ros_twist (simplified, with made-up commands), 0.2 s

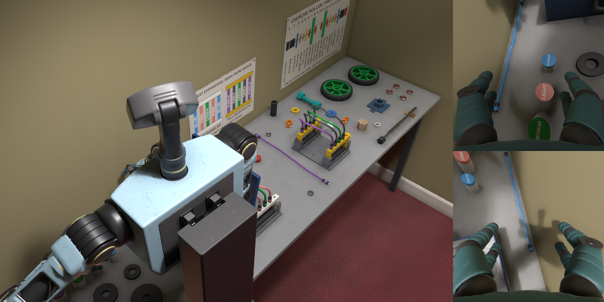R 484 -107 194, 40 42 -81, 92 -21 34, 93, tips 19 -55 131, 19 54 131, -19 54 131, -19 -54 131. L 407 157 105, 38 -54 -75, -92 -20 -32, 111, tips 19 64 131, 19 -64 131, -19 -63 131, -19 63 131. Base. Camera -593 441 1447, 53 -51 -68, -69 -72 0

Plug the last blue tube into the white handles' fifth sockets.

right_twist: {linear: {x: 0.019, y: -0.051, z: -0.122}, angular: {x: -0.44, y: 0.29, z: 0.21}}
right_gripper: {position: 0.093}
right_thumb: {thumb_x: 0.000, thumb_y: 0.000, thumb_z: 0.000}
right_index: {index_x: 0.000, index_y: 0.000, index_z: 0.000}
right_middle: {middle_x: 0.000, middle_y: 0.000, middle_z: 0.000}
right_ring: {ring_x: 0.000, ring_y: 0.000, ring_z: 0.000}
left_twist: {linear: {x: 0.077, y: 0.058, z: -0.032}, angular: {x: 0.57, y: 0.39, z: -0.07}}
left_gripper: {position: 0.111}
left_thumb: {thumb_x: 0.000, thumb_y: 0.000, thumb_z: 0.000}
left_index: {index_x: 0.000, index_y: 0.000, index_z: 0.000}
left_middle: {middle_x: 0.000, middle_y: 0.000, middle_z: 0.000}
left_ring: {ring_x: 0.000, ring_y: 0.000, ring_z: 0.000}
cmd_vel: {linear: {x: 0.000, y: 0.000}, angular: {z: 0.00}}
